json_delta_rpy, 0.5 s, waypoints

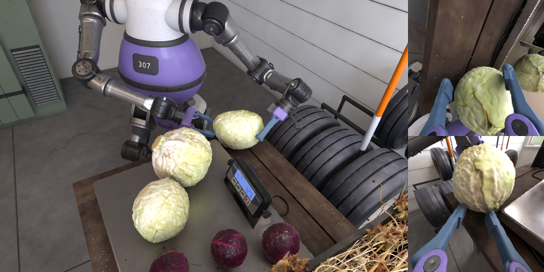R 319 339 48, -14 94 -33, 96 5 -26, 39. L 318 520 61, 53 -48 -70, 81 4 58, 100. Camera 1106 522 739, -71 -20 -67, -29 96 2

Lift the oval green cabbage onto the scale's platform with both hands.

{"right": {"position": {"x": 2.4, "y": 16.3, "z": 0.5}, "rotation": {"roll": 0.1, "pitch": 0.0, "yaw": -0.3}, "grip": 0.38}, "left": {"position": {"x": -0.2, "y": -17.7, "z": -1.2}, "rotation": {"roll": -0.2, "pitch": 0.1, "yaw": -0.6}}}
